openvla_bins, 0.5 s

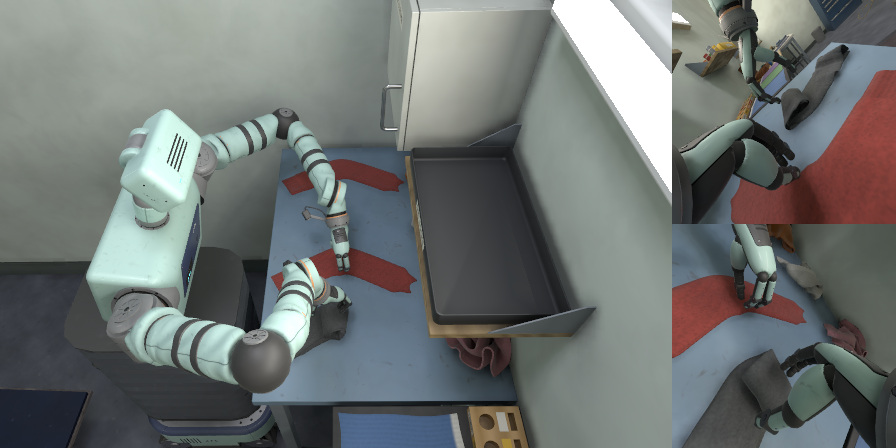R -22 214 1120, -19 68 71, 92 -13 37, 61, tips 13 3 104, 18 76 105, 4 76 105. L 13 113 1241, 6 73 68, -26 -65 72, 9, tips 13 -29 104, 18 -50 105, 3 -50 105. Base. Camera 1072, -2 -63 -77

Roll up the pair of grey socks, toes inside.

152 120 134 117 113 175 193 128 128 128 128 128 128 128 128 128 119 127 129 128 126 126 29 128 128 128 128 128 128 128 128 128 128 128 128
